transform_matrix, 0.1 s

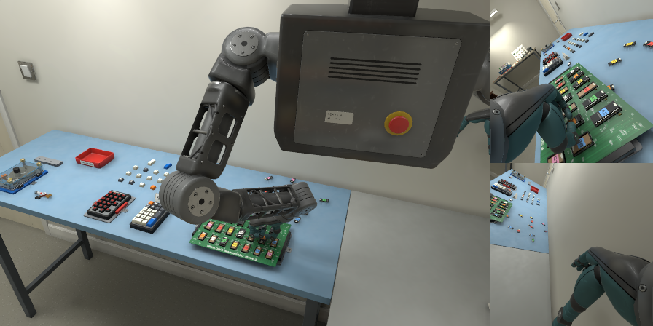R 352 -382 308, 1 0 -100, 64 77 0, 96, tips 15 -12 123, 21 106 124, 4 106 125, -13 107 122. L 93 202 29, 0 0 -100, -15 -99 0, 2, tips 17 -34 106, 18 -58 108, 7 -44 74, -10 -40 66. Base. Camera -721 81 803, 83 19 -52, 23 -97 1
right matrix: -0.765 0.643 0.010 0.352 0.643 0.766 -0.005 -0.382 -0.011 0.002 -1.000 0.308; gripper: 0.096; thumb: 0.015 -0.012 0.123; index: 0.021 0.106 0.124; middle: 0.004 0.106 0.125; ring: -0.013 0.107 0.122
left matrix: 0.989 -0.145 -0.003 0.093 -0.145 -0.989 0.000 0.202 -0.003 0.001 -1.000 0.029; gripper: 0.002; thumb: 0.017 -0.034 0.106; index: 0.018 -0.058 0.108; middle: 0.007 -0.044 0.074; ring: -0.010 -0.040 0.066
base: 0.000 0.000 0.000

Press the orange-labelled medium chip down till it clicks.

left matrix: 0.989 -0.145 -0.002 0.093 -0.145 -0.989 -0.001 0.201 -0.002 0.001 -1.000 0.025; index: 0.018 -0.056 0.107
